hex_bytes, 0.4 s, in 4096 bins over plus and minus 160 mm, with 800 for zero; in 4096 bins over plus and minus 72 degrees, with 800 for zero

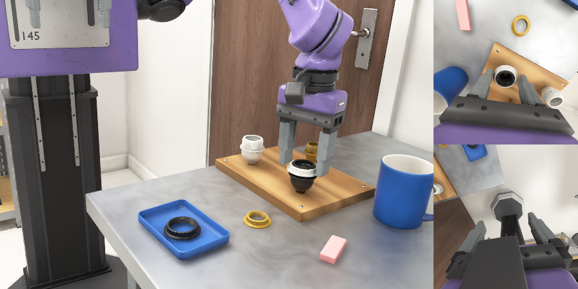R -226 61 689, 0 100 0, -87 0 -48, 94. L 155 264 637, 0 100 0, -77 0 64, 57. Camera 338, 2 35 94, 100 -4 0

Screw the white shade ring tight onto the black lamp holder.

8008008008008008000007FE7FD7F37FE7F87F7652
